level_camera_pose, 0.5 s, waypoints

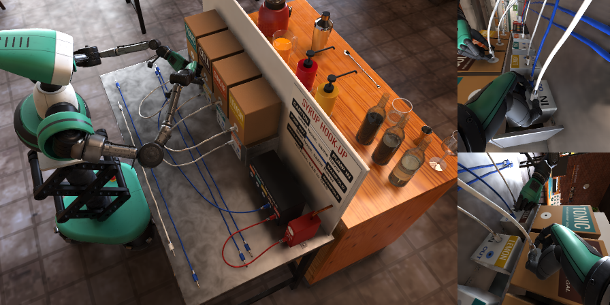R -124 1207 1212, 65 71 29, -38 -2 92, 5, tips 20 33 106, 18 60 108, 6 46 62, -10 43 56, -22 42 51. L -198 1336 1383, 71 68 18, -38 16 91, 4, tips 21 -34 107, 18 -61 108, 6 -45 63, -10 -43 55, -22 -42 51. Base. Camera 2192, 0 83 56, 100 0 0
R469802553565571529462498592005t500500500i500500500m500500500r500500500l500500500 L451834596571568518462516591004t500500500i500500500m500500500r500500500l500500500 B500500500

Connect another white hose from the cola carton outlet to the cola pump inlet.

R467802552572564526461507592015t498493500i499508500m500498508r500498505l501498505 L448834595574562526462507592016t498508500i499492500m500501507r500503506l500502504
